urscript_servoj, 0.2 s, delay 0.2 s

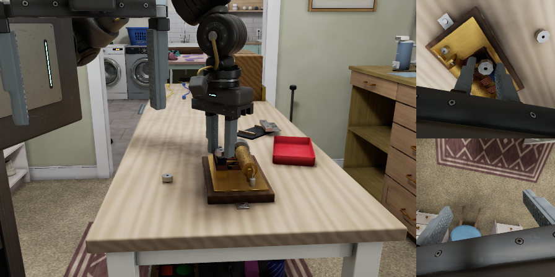R joints 146 28 -134 101 -70 45 -164, 500 -291 239, 0 0 -100, 71 71 0, 110. L joints 126 2 -129 98 -49 31 -111, 519 66 80, 0 0 -100, -91 42 0, 31. Torso joints 633. Camera 700 -572 307, -29 91 -30, 95 31 0
servoj([2.5542, 0.4884, -2.3447, 1.7553, -1.2219, 0.7800, -2.8627]) # right
rq_move(0) # right
servoj([2.1963, 0.0420, -2.2453, 1.7036, -0.8578, 0.5462, -1.9296]) # left
rq_move(184) # left
set_torso([0.633])

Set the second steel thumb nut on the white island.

servoj([2.5536, 0.4893, -2.3444, 1.7569, -1.2210, 0.7783, -2.8611]) # right
servoj([2.2276, 0.0172, -2.3024, 1.7153, -0.7823, 0.5594, -2.7315]) # left
set_torso([0.634])
